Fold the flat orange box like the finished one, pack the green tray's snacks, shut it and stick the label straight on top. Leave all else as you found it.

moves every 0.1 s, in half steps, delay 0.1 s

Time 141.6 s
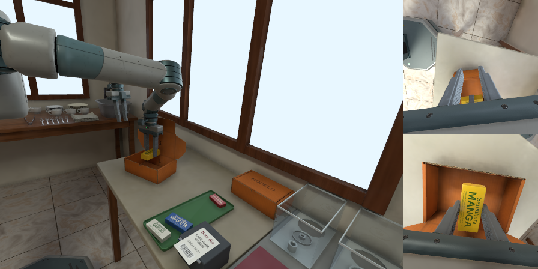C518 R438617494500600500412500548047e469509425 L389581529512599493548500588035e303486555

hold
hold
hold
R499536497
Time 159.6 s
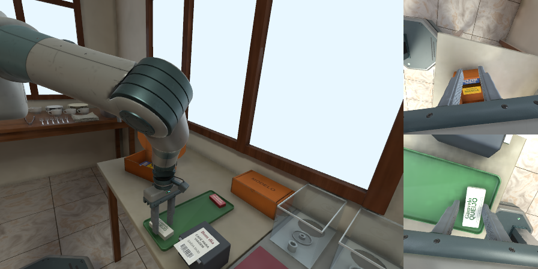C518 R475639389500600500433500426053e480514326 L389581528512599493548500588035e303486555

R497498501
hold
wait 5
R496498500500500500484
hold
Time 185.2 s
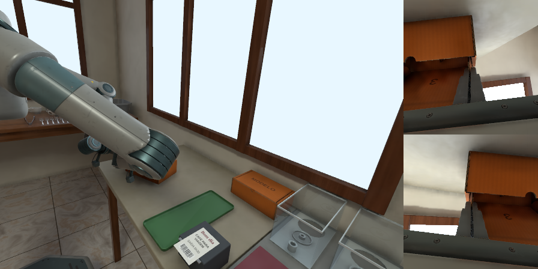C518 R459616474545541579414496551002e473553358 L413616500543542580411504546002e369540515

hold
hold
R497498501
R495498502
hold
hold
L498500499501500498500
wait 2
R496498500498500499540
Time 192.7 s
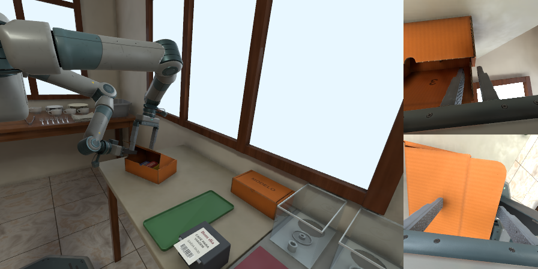C518 R431603477486595473454469417128e467493429 L413616500544541580411504546030e370540514

R499498497 L475478443504500500500e607424393
L463468458500502500500e571434433
L447458488488506498500
L433452524475510497500e461444586
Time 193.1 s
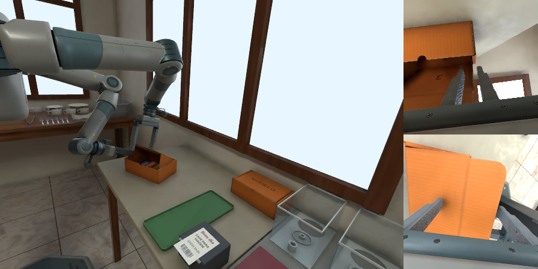C518 R431603477485595473454469416128e467493429 L408612492545540579412505548030e385529500

L431452551467514498500e407444647
L444460562463516496500e373442670
L462470565461518496500e347442664
R494506493 L483482560459518495500e337434647
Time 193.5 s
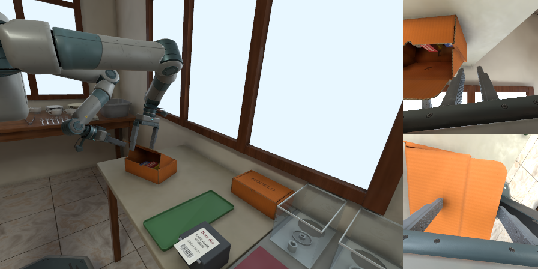C518 R431603477486595473454469417128e467493428 L397605501552554566417516553030e373519520

R492516486502500501500 L502492556461518496500e331434628
R490526481507500498500 L514502553461518496500e331438607
R489532479511500494500 L523508552461520496500e330448587
R490534481516500491500e512512485 L528510551459520495500e331464568
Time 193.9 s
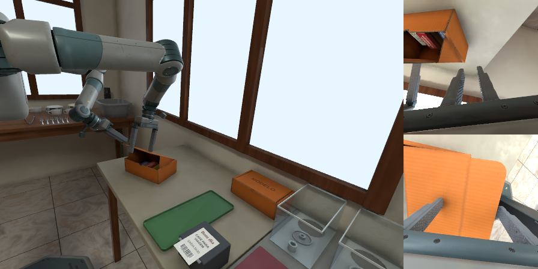C518 R430606476487596476454472416128e468493428 L398604511559567545423531556030e345509543

R491534484519500490500e518524475 L529510552458520497500e337476551
R494526487515500493500e517526479 L529510554458520497500e349488536
R497516492e509522486 L529510552458520497500e378492522
L529510552459520495500e411486513
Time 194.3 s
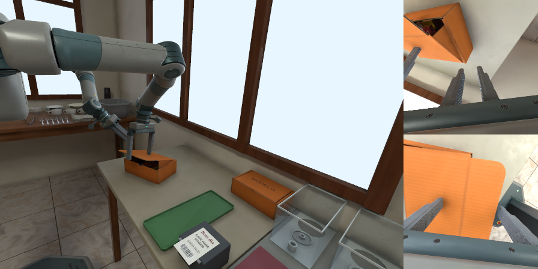C518 R429611474492599486452484413128e470495424 L403606520564574521430545555030e317504553

L529510552459518495500e455474506
L530510550458518497500e484474502
L532510546458518497500e513482499
L542512535458518497500
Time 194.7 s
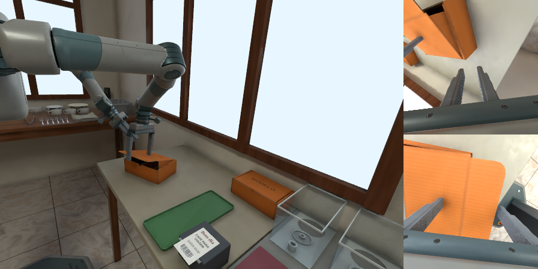C518 R429611474493599486452485413128e471496423 L408609529567574495437560549030e306500555

L555518523460520498500
L572528502463518496500
L587536484465516497500
L598542467467514496500
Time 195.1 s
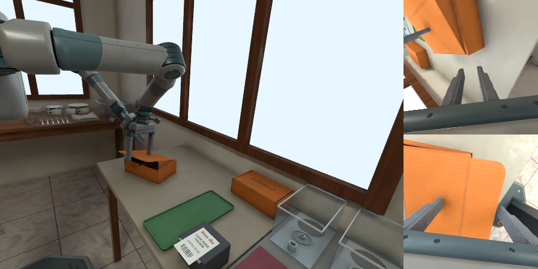C518 R429612474493599486452484413128e471496423 L418613533566569471443572540030e314502554

L603544460469514497500
L602542451474512496500
R499500497500500500500 L600542446479510498500
L595540438487506499500
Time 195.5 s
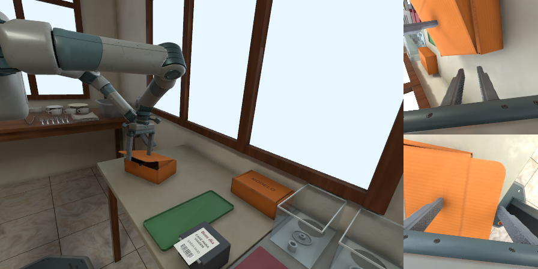C518 R429612474492599486452484413128e471496423 L436621527564561453447579531030e333516548

L591536430494502500500
L569526438
R499498497 L540514464
hold
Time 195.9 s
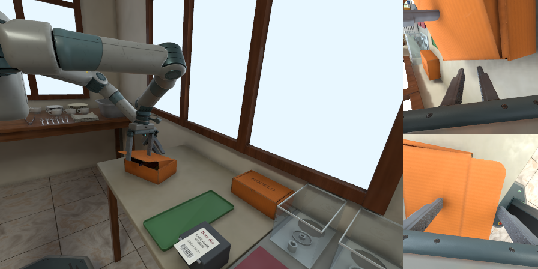C518 R429612474493599487452485413128e471496423 L451627516562559448447580528030e348527538

hold
hold
R501500503497500501500 L494498487501500498470
R503502508 L490498477500502500500
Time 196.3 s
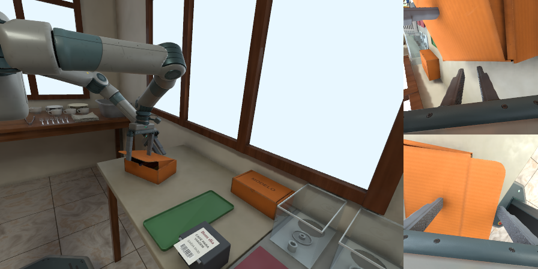C518 R429612474493599486452484413128e471496423 L452627515563559449448580528030e349527537

R505502510497502501500 L488498476500502500500
R506504513 L490498481
R509508516505500498500 L494498489
R509512516511500494500
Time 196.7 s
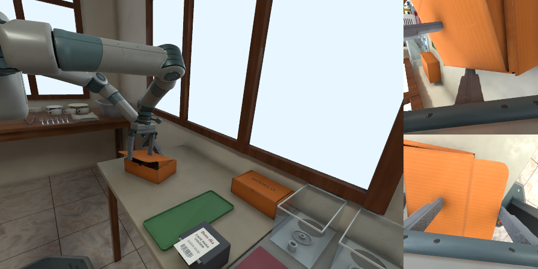C518 R430612475492599485452483414128e470497424 L450627512562559448448580529000e348527537

R510514514516500491500
R509510516519500490500e507512488
R511506517519500490500e510518485 Le513502494
R510502519519500490500e511520483
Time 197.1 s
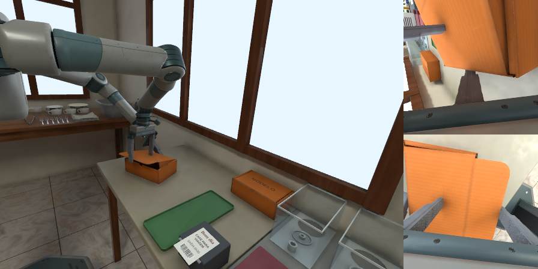C518 R430614477496600493452492413128e470497424 L450627513563559450448580529000e348527538

R513498522519500490500
R512498524518500492500
R515496527516500491500
R518494531516500491500
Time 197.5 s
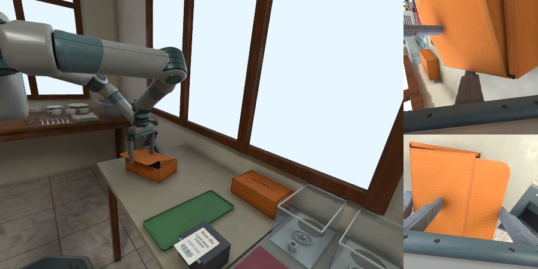C518 R431615478500600500452501412128e472499421 L451627514564559451448580529000e348526538

R522496536519500490500
R524500539519502490500
R525508542516502491500
R522512538513500494500
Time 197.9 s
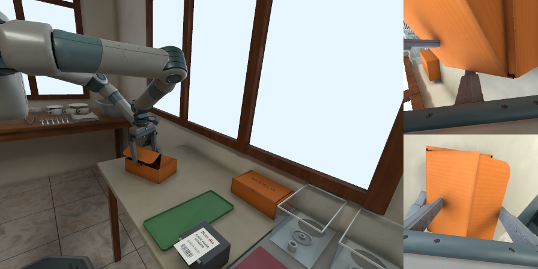C518 R434614484505599510452511413128e473499420 L450627513564559450448580529000e348526538

R515506527508500495500
R508500514506500496500
hold
hold
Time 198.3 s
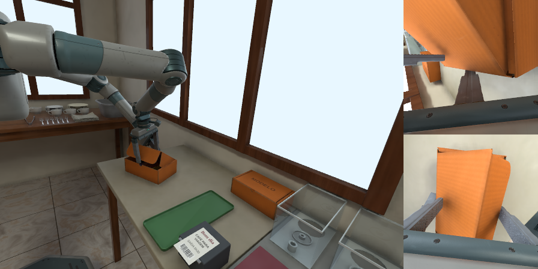C518 R437616488508599513452515414128e472501421 L450627512563559449448580529000e348526538

hold
R510502514503500499479
R516508525505500498500
R515510523
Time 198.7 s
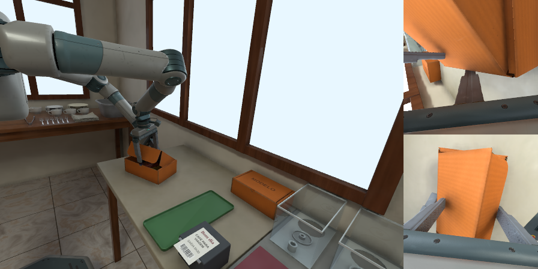C518 R437616489508599514452517414108e472501421 L450627512563559449448580529000e348526538

R507510509
R499508497500500500500
R495506492497500503500e495502509 L495494496
R494508489492500503500e495500509 L484476509
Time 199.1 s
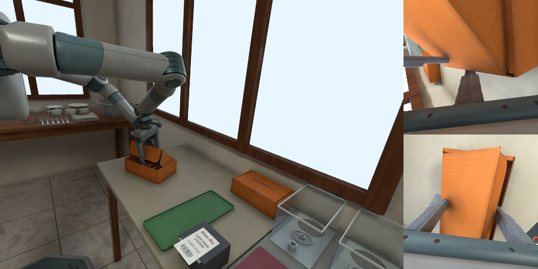C518 R439618491508598515452517414108e472503422 L450627512563559449448580529000e348526538

R492508486489500506500 L472454523
R490512486486500508500 L464438538
R490514486484500509500 L463430541
R490518486484500509500 L463430541
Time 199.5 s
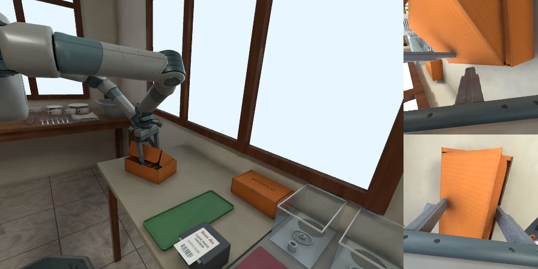C518 R438617490507599512452514413109e471502423 L446620516563559449448580529000e345520541

R490520486484500509500 L466434538
R492518486484500509500 L477454527
hold
R495510492492500505500
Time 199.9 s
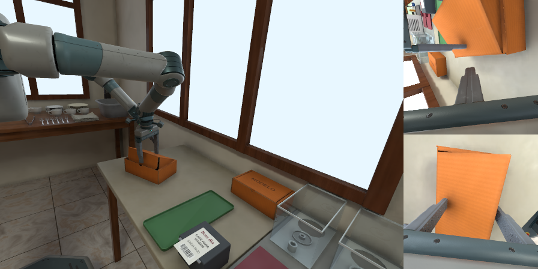C518 R438619489504600507451508413108e470503424 L440610523563559449448580529000e338510546

hold
L498498499
R499498497500500500500
hold
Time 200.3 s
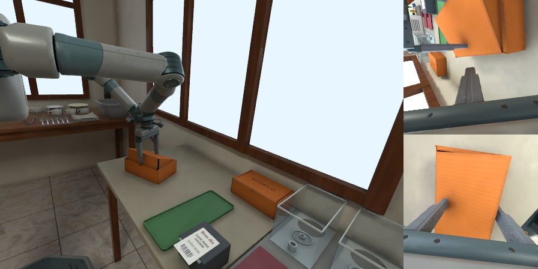C518 R437619489504600506451507413108e470503424 L440609523562559448448580529000e338510546

hold
hold
hold
R498500499500500500504 L472486472
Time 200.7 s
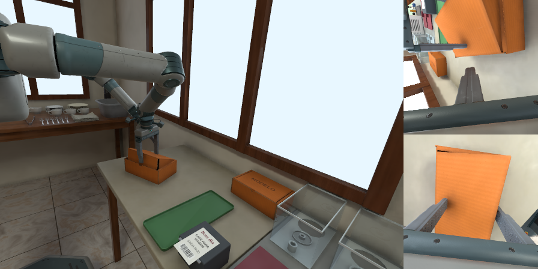C518 R437619489504600506451507413108e470503424 L440609523562559448448580529000e338510547

L445472447
L425464426500502500500
L424464418
L437476407
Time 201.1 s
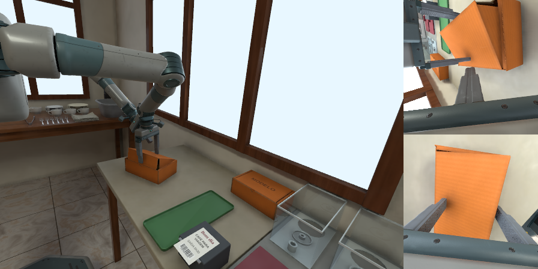C518 R437619489504600506451507413112e470503424 L430605513562559448448580529000e328504551

L451488400
L464506405
L471520418
R498500493497500501500 L480526445
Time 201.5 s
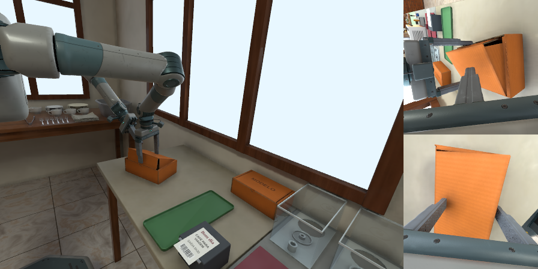C518 R437619489504600506451507413112e470503424 L422605497562559448448580529000e322506552

R496500488495500502500 L485526466
R493494480 L489536479
R490486477497500503500 L488548476
R491468479 L489560479
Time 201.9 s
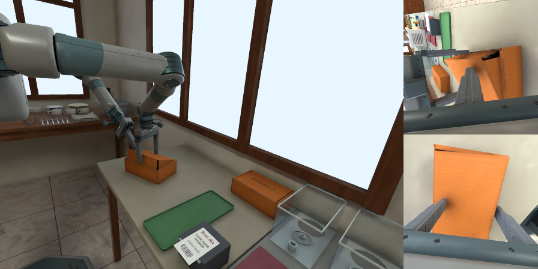C518 R436618487503600504451505413111e470503424 L420610493562559448448580529000e321511552

R492454482 L490562481
R494442489 L494554487
R496438494 L495542492
R499452497e501466496 L498524495
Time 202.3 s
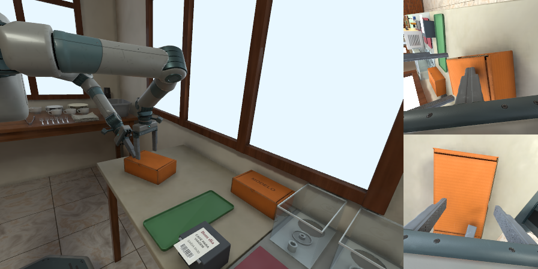C518 R435611485502600504451504413111e472498421 L419620490562559448448581529000e320521551

Re497480503
L497510497
hold
hold
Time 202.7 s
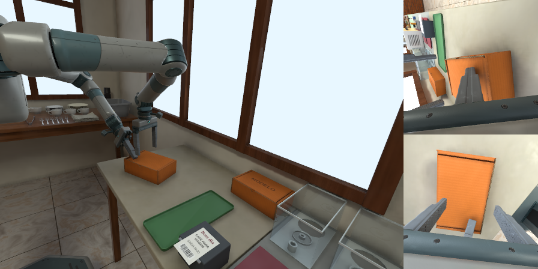C518 R435606485502600504451504413111e472494421 L419621490563558448449581529000e320524550

R513498460506502496460
R527498423510506491460
R539500393513508488460e552504402
R544498386515508489460e555522384
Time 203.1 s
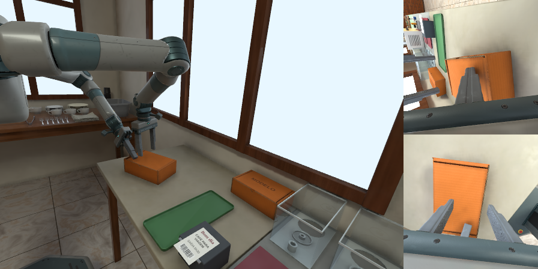C518 R438606477506600507450509414070e475492416 L419621490563558448449581529000e320524550

R545500387515508489460
R549498390516508487500
R553500394516508487500e541540359
R560500399516508487500e532540354
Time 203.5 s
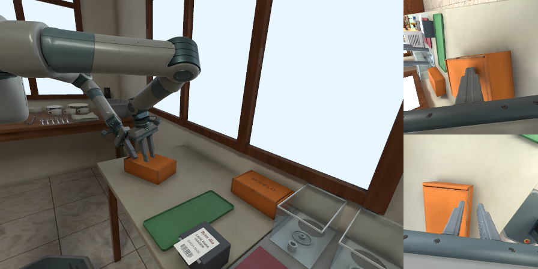C518 R446606458514598516447521418030e484495395 L419621490563558448449581529000e320524550

R571500403513508488500e523546340 Le511500498
R580498409513508488500e512542335
R587496413513508488500e501528342
R590498417514508486500
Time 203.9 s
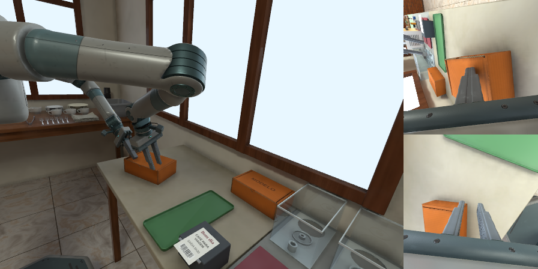C518 R459606441521595524445532423030e488503367 L419621490563558448449581529000e320524550

R587498418516508487500e481516349
R582498414516508487500e470520343
R575498405513508488500e459518343
R566496399513508488500e451508348
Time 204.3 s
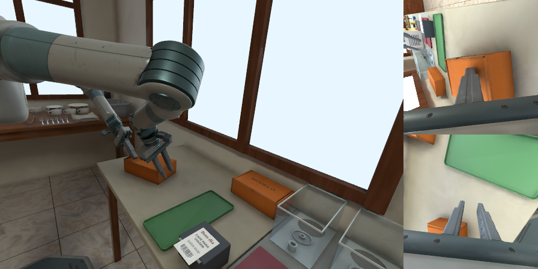C518 R474606426530590531444543429030e485506340 L419621490563558448449581529000e320524550

R554496392513506488500
R542498390512506490500
R535496387512506490500
R531496386511506489500
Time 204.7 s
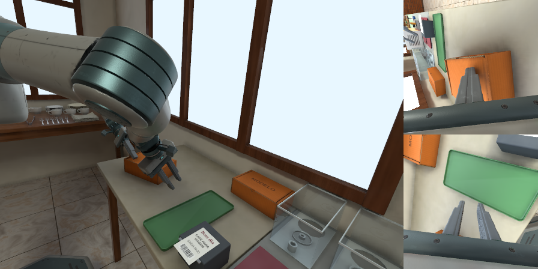C518 R483606408537585537445552435030e475507313 L419621490563558448449581529000e320524550

R530496383511508489500
R527496384512508490500
R524496383512508490500
R517496382513506488500
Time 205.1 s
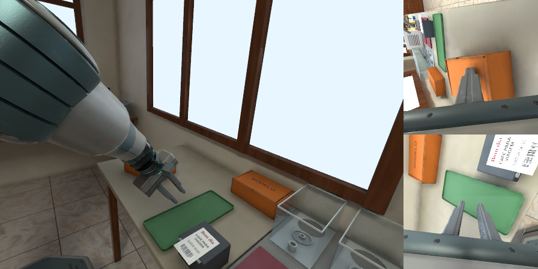C518 R489605387544580541445560441030e459505291 L419621490563558448449581529000e320524550

R509496381514508486500
R503496381516508487500
R494494382516508487500
R489494382518508486500
